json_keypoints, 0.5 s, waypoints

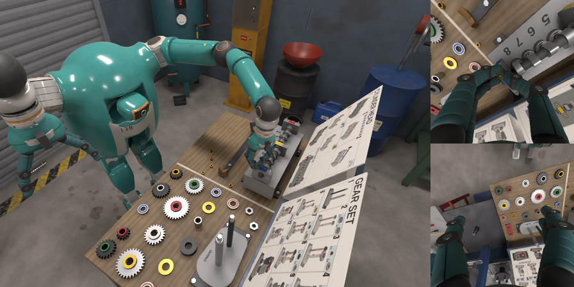R 418 -319 1205, 0 0 -100, 0 100 0, 126, tips 0 -75 146, 12 74 147, -12 74 147. L 621 185 975, -1 -1 -100, 51 86 -1, 1, tips 0 10 146, 12 -7 146, -12 -10 147. Base. Camera 901 -341 1629, -49 53 -70, 73 69 1
{"right": {"points": [418.2, -319.4, 1324.8, 418.3, -391.9, 1204.4, 418.3, -245.8, 1205.1], "thumb": [0.0, -74.9, 145.6], "index": [11.5, 73.6, 146.7], "middle": [-11.5, 73.6, 146.7]}, "left": {"points": [622.1, 185.9, 1095.3, 626.3, 194.2, 975.2, 615.5, 176.0, 975.4], "thumb": [0.0, 9.8, 145.5], "index": [11.5, -7.4, 145.8], "middle": [-11.5, -9.5, 146.6]}, "base": [0.0, 0.0, 0.000]}

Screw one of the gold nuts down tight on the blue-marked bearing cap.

{"right": {"points": [417.9, -319.6, 1324.8, 418.0, -392.1, 1204.4, 418.0, -246.0, 1205.1]}, "left": {"points": [623.5, 183.5, 1095.7, 632.6, 181.2, 975.6, 612.9, 184.4, 975.7], "thumb": [0.0, 1.8, 142.0], "index": [11.5, -3.0, 144.1], "middle": [-11.5, -2.9, 143.8]}, "base": [-0.1, 0.1, 0.000]}
